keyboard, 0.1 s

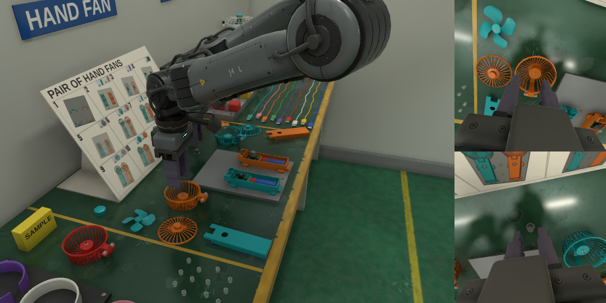R -99 476 896, 0 100 0, 34 0 94, 26. L -118 441 653, 0 100 0, 28 0 96, 36. Base. Camera 524, -1 50 87, 100 2 0

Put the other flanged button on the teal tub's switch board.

R> f10
